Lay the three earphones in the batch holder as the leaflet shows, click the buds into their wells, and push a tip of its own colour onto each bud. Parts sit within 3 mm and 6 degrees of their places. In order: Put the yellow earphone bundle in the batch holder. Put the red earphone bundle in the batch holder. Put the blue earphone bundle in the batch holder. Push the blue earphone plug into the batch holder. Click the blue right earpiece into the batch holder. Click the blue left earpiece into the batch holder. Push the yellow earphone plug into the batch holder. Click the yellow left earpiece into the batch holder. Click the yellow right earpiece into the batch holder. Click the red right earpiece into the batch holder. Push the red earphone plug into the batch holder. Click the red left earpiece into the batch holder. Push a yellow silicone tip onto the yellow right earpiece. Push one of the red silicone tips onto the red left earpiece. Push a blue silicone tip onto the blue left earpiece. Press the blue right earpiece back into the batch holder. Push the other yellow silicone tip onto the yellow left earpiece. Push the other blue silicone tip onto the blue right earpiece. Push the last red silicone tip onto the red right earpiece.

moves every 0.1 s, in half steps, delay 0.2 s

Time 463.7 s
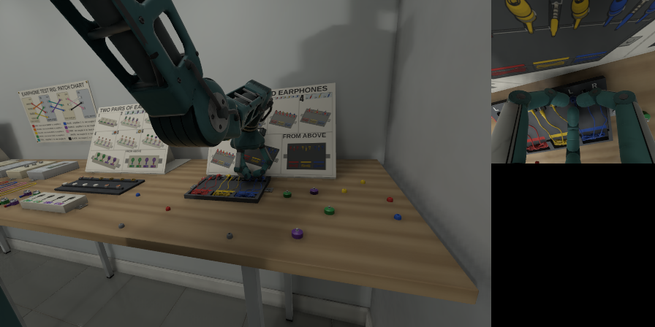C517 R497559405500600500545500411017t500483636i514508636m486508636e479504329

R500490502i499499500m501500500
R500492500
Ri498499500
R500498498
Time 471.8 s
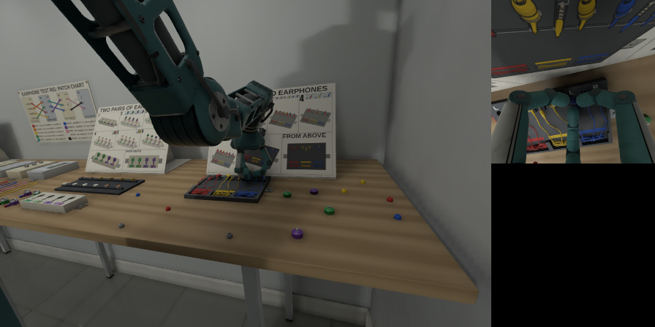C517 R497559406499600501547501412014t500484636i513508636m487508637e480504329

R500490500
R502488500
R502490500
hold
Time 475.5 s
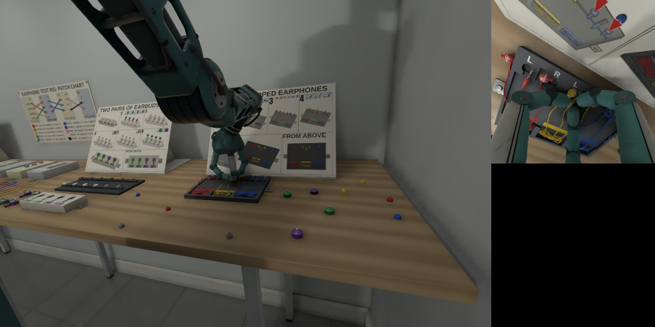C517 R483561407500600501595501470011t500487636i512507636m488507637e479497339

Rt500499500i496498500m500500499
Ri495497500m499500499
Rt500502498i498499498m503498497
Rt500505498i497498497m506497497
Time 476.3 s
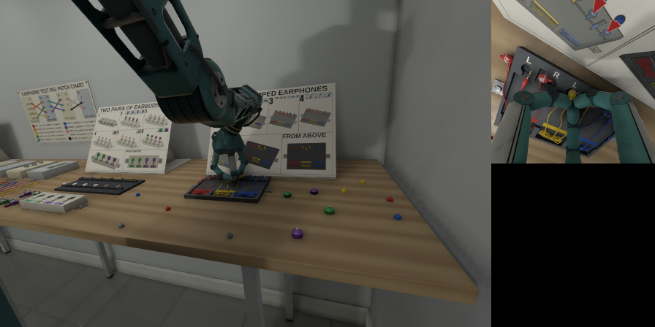C517 R483561407500600501595500470005t500488636i509505636m491505637e479497339

hold
hold
hold
hold
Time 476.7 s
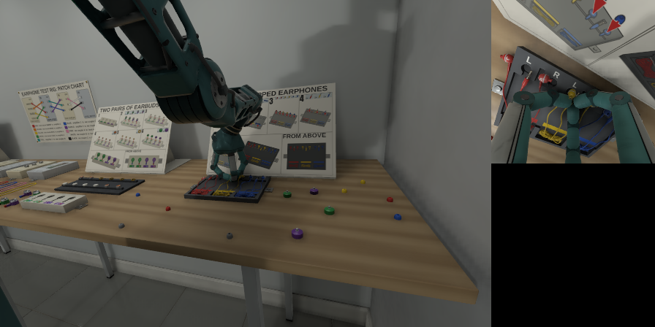C517 R483561407500600501595500470005t500488636i509505636m491505637e479497339

R501496498511502495500
R505490497525502492500
R509490496532502490500i498498498m505496496
R514496497530502490500i498497498m505496496
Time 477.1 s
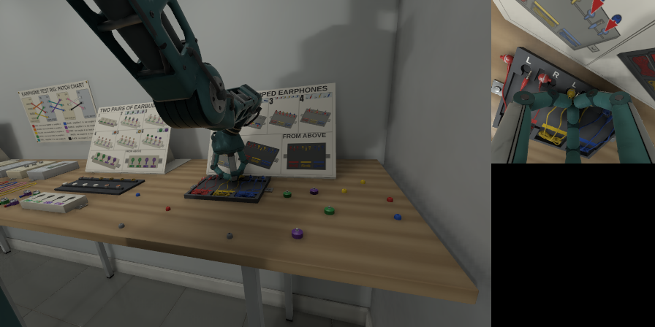C517 R483561407502600506595500469005t500488636i509505636m491505637e478498337

R510504498519500493500i498497498m505496496
R504508499508500498500i498497498m505496496
R500508502
R500508500
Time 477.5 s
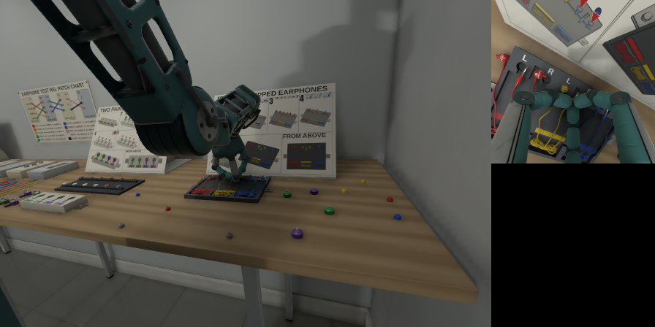C517 R485560407508597523595500469005t500488636i509505636m491505637e476507326

hold
hold
hold
hold
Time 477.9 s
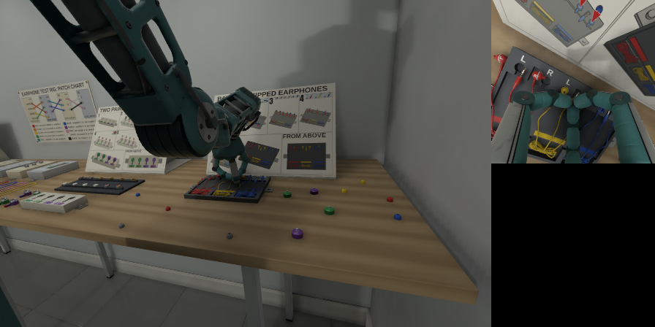C517 R485561407507597523595500469005t500488636i509505636m491505637e476507326

Ri497498497m505497496
Rt500502499i499499498m502499497
Rt500498500i502501500m498501499
Rt500496500i504502500m496503499
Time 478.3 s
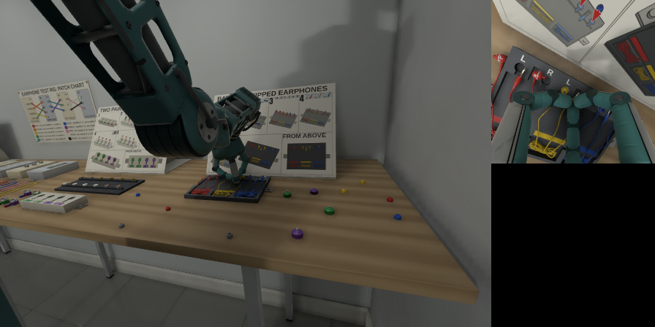C517 R485561407507597523595500469005t500488636i509505636m491505637e475507326

Ri505503500m495503500
Rt500496501i505503501
Ri505503502
hold
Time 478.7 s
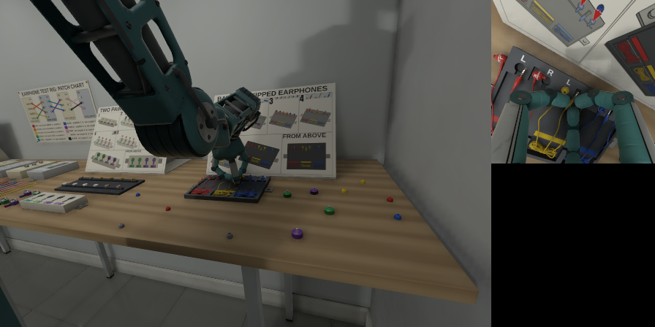C517 R485561407507597523595500469012t500485636i511506635m487507636e475507326

Ri504503502
Ri504503502
Ri504503503
hold
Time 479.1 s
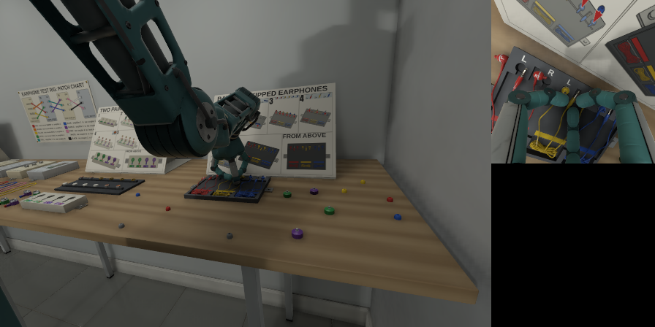C517 R485561407507597523595500469015t500483636i513507635m486508636e475507326

Rt500501500i504502504
hold
R504500499
R504492499
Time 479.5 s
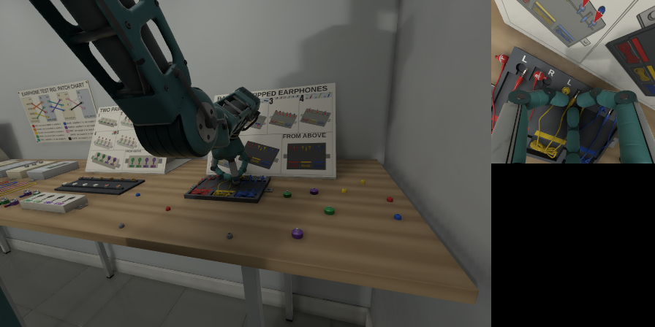C517 R485561407507597523595500469015t500484637i513508636m486508636e475507326

R504486499i504502503
R504490499
hold
Ri498499498
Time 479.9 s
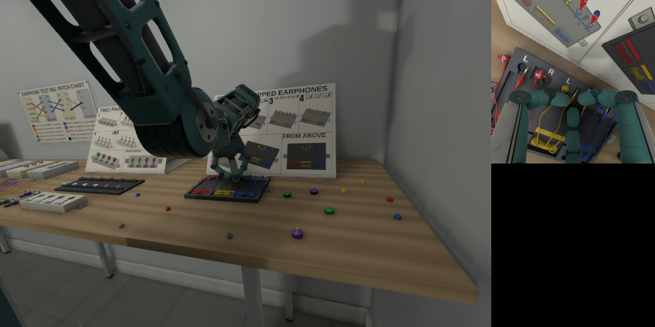C517 R485559407507597523595500469017t500484637i516509638m486508636e475507326

Ri497498498
hold
hold
hold
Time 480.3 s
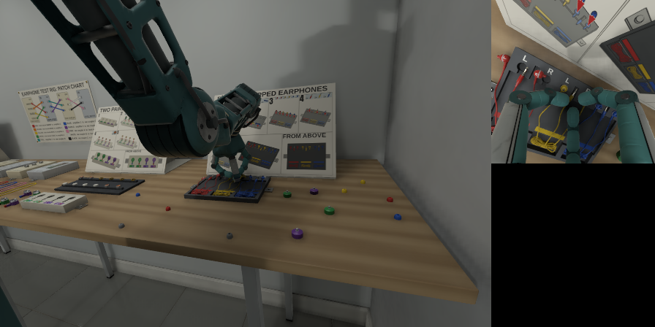C517 R485559407507597523595500468016t500484637i515509637m486508636e476507326

hold
hold
R500478498493516506500t500498500i501501499m499501500
R500462494486534512500
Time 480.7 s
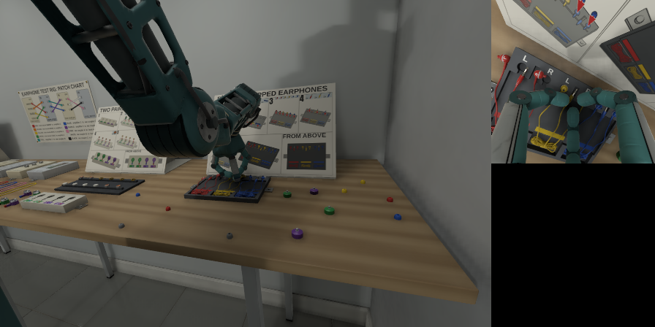C517 R485559407507597523595500468016t500484637i514508637m486508636e476507326

R500464492479552516500
R499478488475560517500
R499484488478552512500
R499488490484540508500
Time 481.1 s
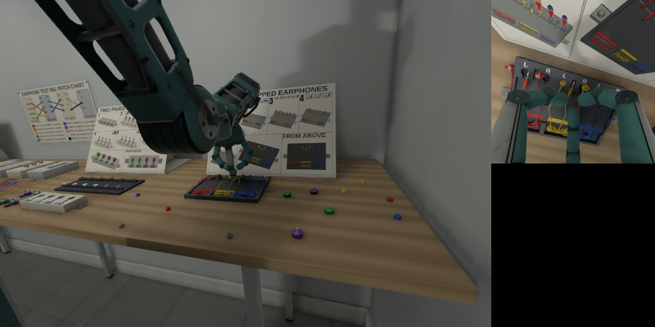C517 R485553405503599511583503444018t500482637i515509636m485509636e476506327

R499494494491522504500
hold
R500500498
hold
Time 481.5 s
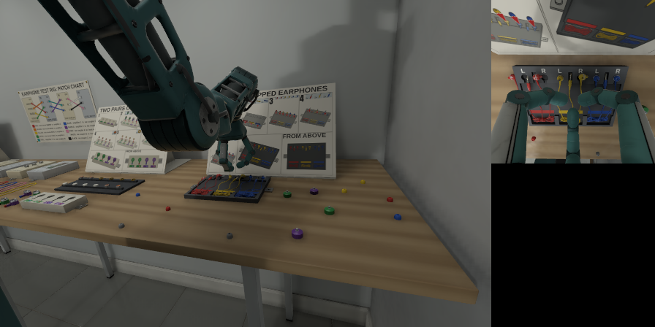C517 R485551403499600500567501425019t500482637i515509636m485509636e476505328

hold
hold
R513510511500474502500
R524518521503448503500
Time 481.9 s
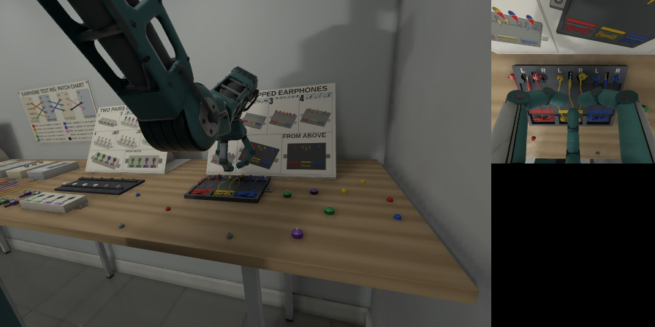C517 R485551403500600500567501426019t500482637i515509636m485509636e476505328

R530520527503436505500
R525524525503438505500
R517528516503458505500
R508530506503480503500
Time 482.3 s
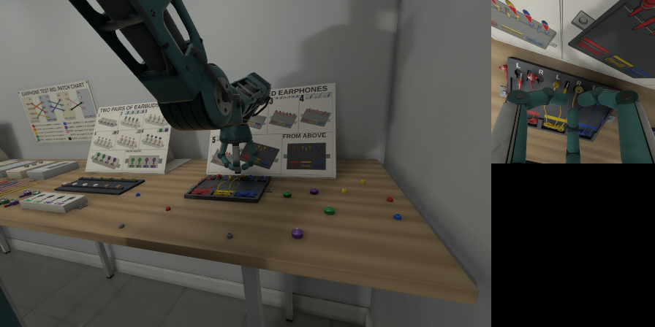C517 R489555407497600501588503453019t500482637i515509636m485509636e481499335

R502524501
R500518500
R500510500
hold
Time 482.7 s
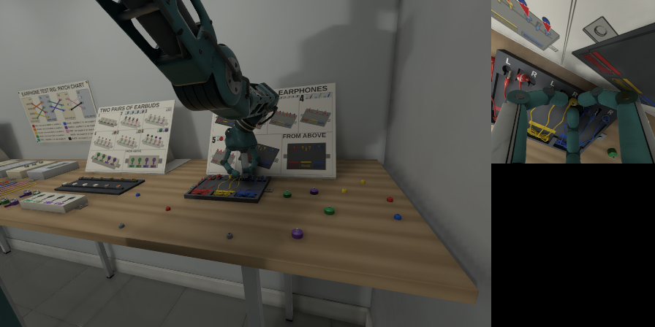C517 R491560409494600502594506466019t500482637i515509636m485509636e485492341

hold
hold
R500506498
hold
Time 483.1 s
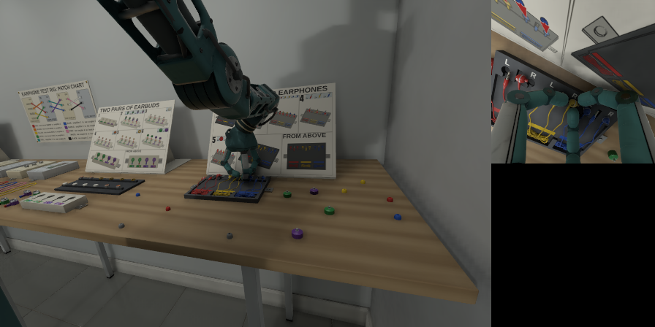C517 R491560409494600503594506466018t500483636i515509636m485509636e485492342

Rt500503500i498499500m502499500
Rt500505500i496498500m504498500
Rm504498500
R501504498t500504500i496498500m504497500
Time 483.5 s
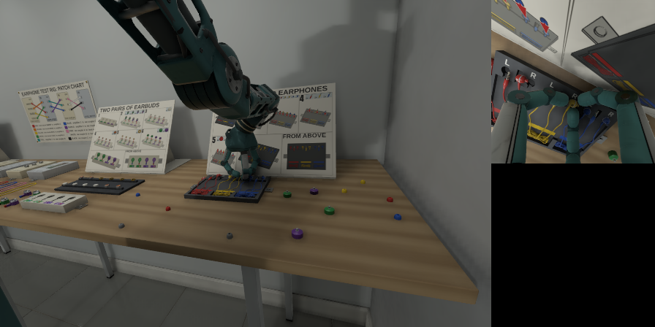C517 R491560409494600503594507466016t500484636i514508636m485508636e485492342

Rt500499500i496498500m501500500
Rt500499500i499500500
Rt500502499i498499498m503498498
Rt500503499
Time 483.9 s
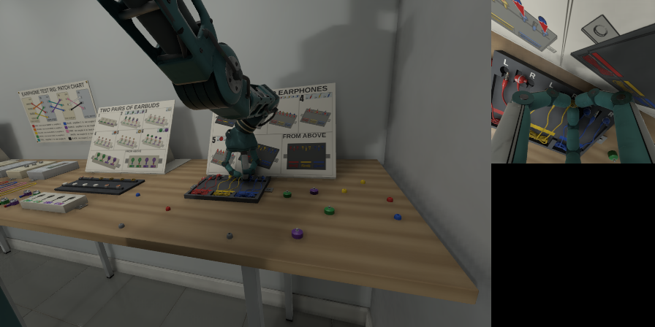C517 R491561409494600502594506466010t500486636i511506637m488507637e485492342

Ri497498498
Rm503498498
hold
hold
R506498492
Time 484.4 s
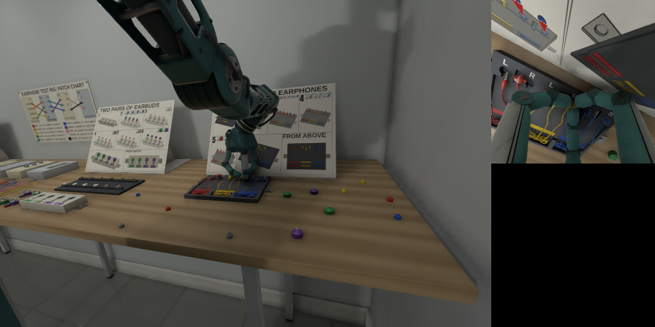C517 R491561409495600502594506466009t500487636i511506636m489507636e485492342

R511494487
R510496489
R503502497
hold
R500502502
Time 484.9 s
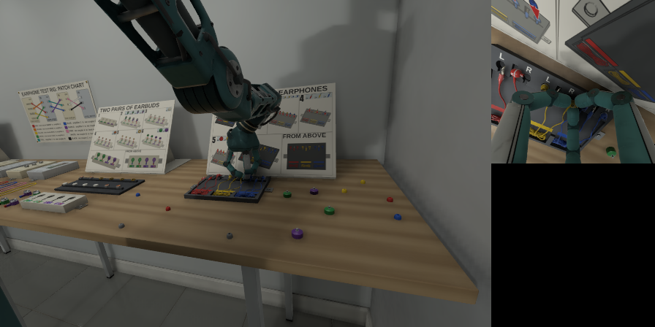C517 R493560407495600502594506466009t500487636i511506636m489507636e486494340

hold
hold
R500502500t500501499i499499499m501499499
Rt500501500i499500500m501500500
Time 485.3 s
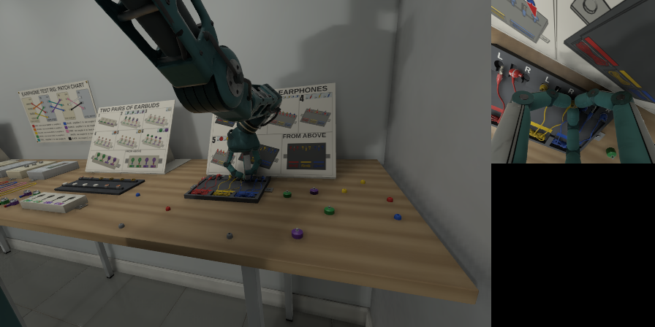C517 R493561407495600502594506466009t500487636i511506636m489507636e486493340

Rt500499500i501501500m499500500
Rt500498500i502501500m499501500
Rt500497500i502501500m498501500
hold
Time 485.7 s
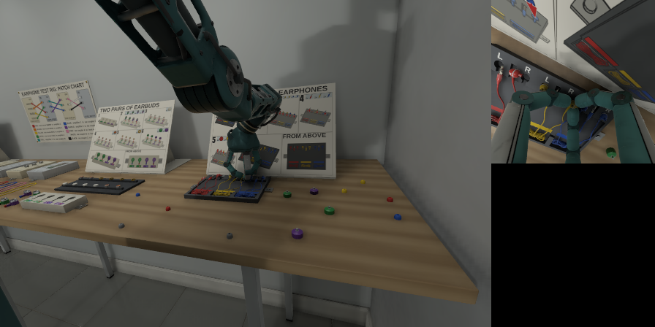C517 R493561407495600502594506466011t500487636i511507636m488507636e486493340

hold
Ri501501500m499501500
hold
hold
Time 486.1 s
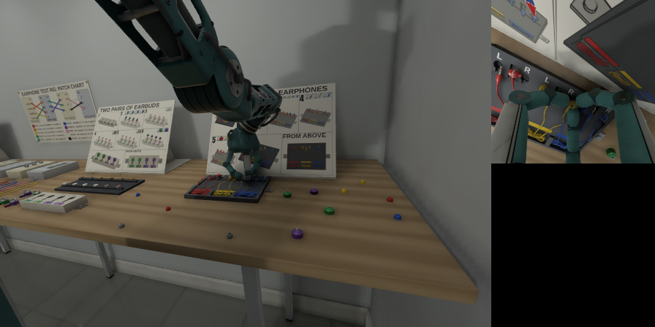C517 R493561407495600502594506466014t500484636i512507636m487508636e486493340

hold
hold
hold
R500492500
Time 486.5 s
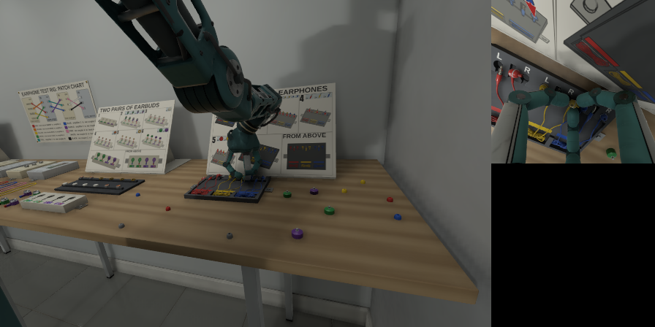C517 R493561407495600502594506466015t500484636i513508636m486508636e486493340

R500484500
R500486500
hold
hold
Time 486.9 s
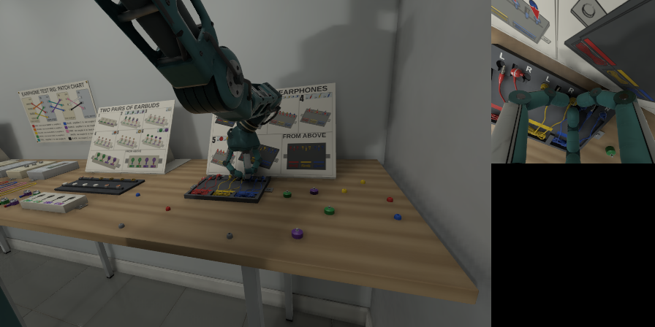C517 R493559407495600502594506466015t500484636i513508636m486508636e486494340

hold
Ri501501501
R501490498500502498500t500505501i497498501m504498501
R503472495499502496500t500505500
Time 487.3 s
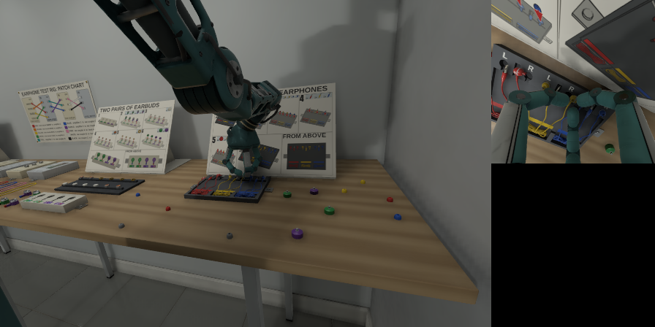C517 R493559407495600502594506466015t500484636i513508636m486508636e486494340

R503468489499500494500t500504500m504498500
R506478482496500493500t500502499i497498498m503498498
R505492480497500495500t500501500i499499500m501499500
Rt500500501
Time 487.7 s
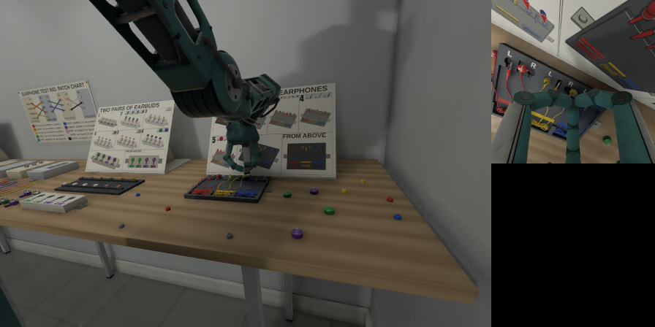C517 R493554406497600502594503465008t500489636i511506637m489506637e485495338

Rt500499501
Rt500499500
hold
hold
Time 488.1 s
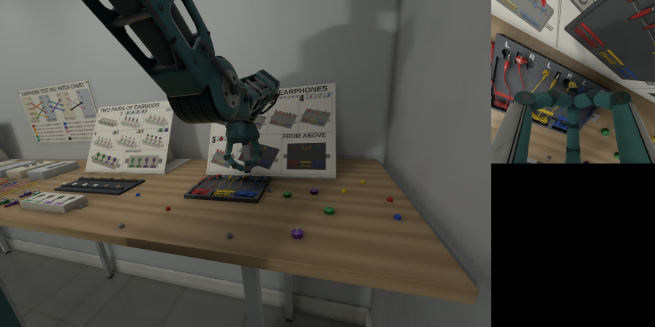C517 R494553403499600500594501465006t500489637i510506637m490506637e484497337

R493510514504508515500
R490520527509514529500
R494526524508512525500
R499526511
R499518502
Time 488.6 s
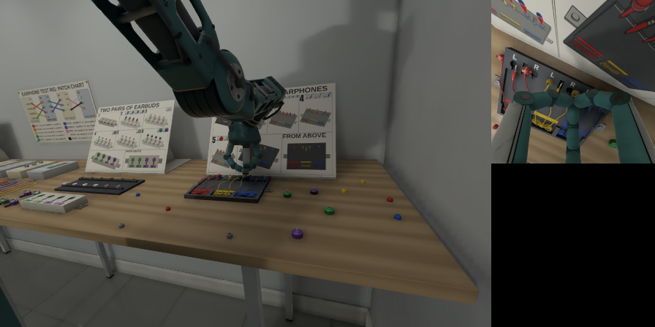C517 R492557407486599505590515459006t500488637i510506637m490506637e487494339

R498512500
R496510499
R492510500i501501501
R490510501i501501502
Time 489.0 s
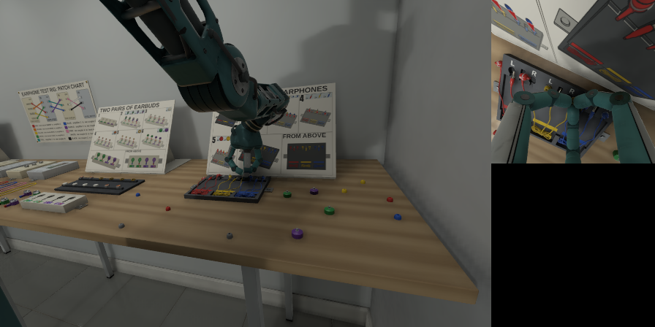C517 R492558408485599506590516459006t500488637i509505635m490506636e488493339

R486508502
R486508502i502501503
R486510502
R489512499
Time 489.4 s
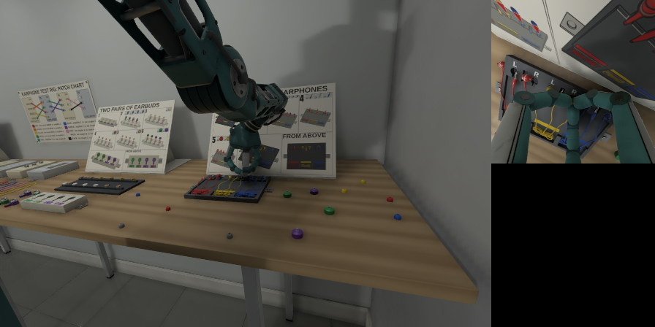C517 R491558408485599506590516459005t500488637i509505635m490506636e487494339

R491514498i503502504
R493514498
R495512497m500500501
R497510497i504502505
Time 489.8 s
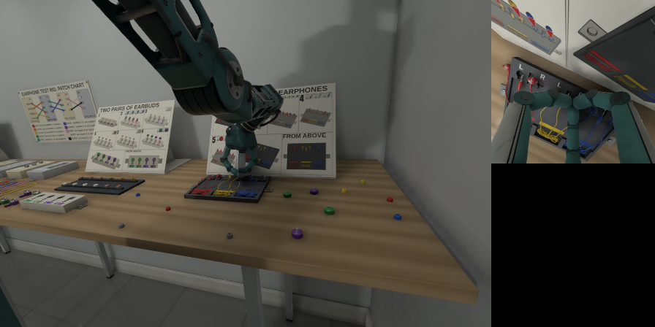C517 R488559409485599506590516459005t500488637i508505635m490506636e486494339

R500508498
R500508498i503502503
hold
hold
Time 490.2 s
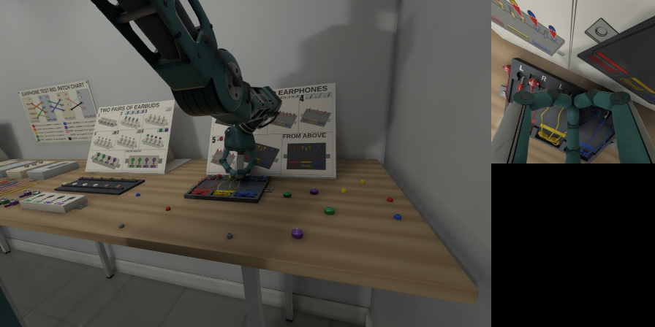C517 R487560409485599506590516459006t500488637i510506637m490506637e485495339

Rm501500500
Ri502501501
hold
hold
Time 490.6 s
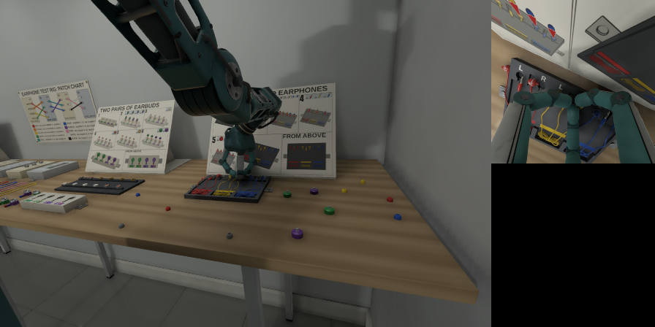C517 R487560409485599506590516459007t500488636i511506638m490506637e485494339

Ri501500500
hold
R501498498t500497500i503502500m498501500
R504476493497500495500m497502500
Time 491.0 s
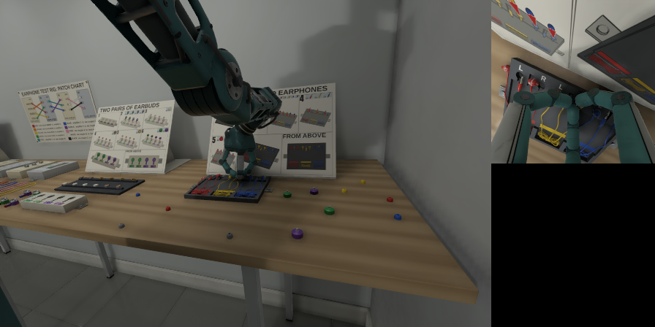C517 R487560409485599506590516459007t500488636i511507637m490506637e485494339

R507456488495500487500
R513460480493500481500i500500499
R516480475492500477500i499499499
R514496482494500485500
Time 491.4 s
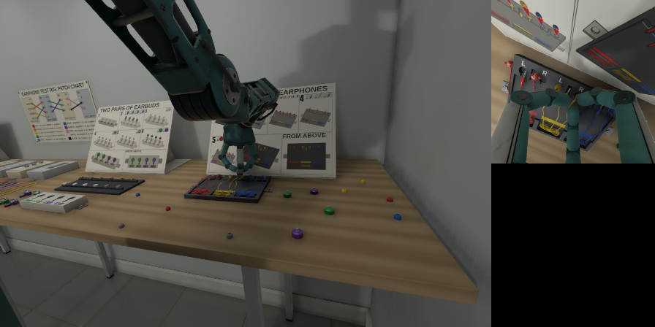C517 R489555407491600504591510459013t500485636i514508638m488507637e484496338

hold
hold
hold
hold
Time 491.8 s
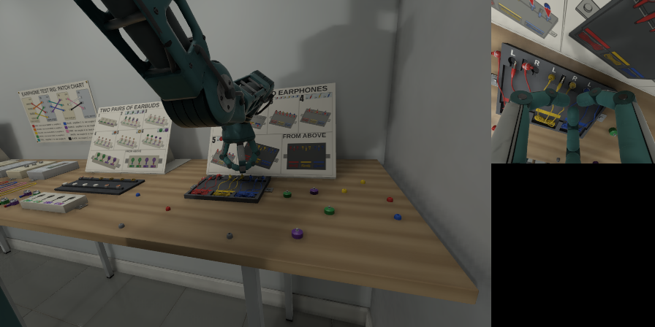C517 R491553404499600500591501458013t500485636i513508637m487507637e482498336

hold
hold
hold
hold
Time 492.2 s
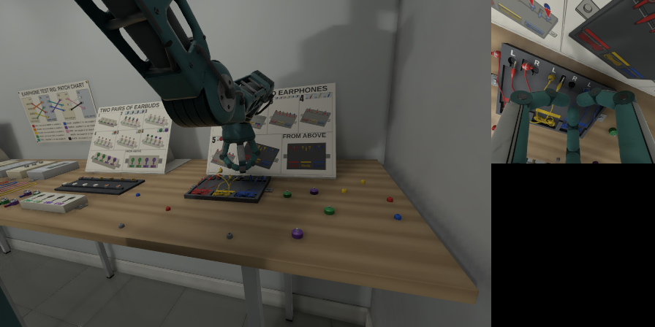C517 R491553404499600500591501459013t500485636i513508637m487507637e482498336

hold
hold
hold
hold
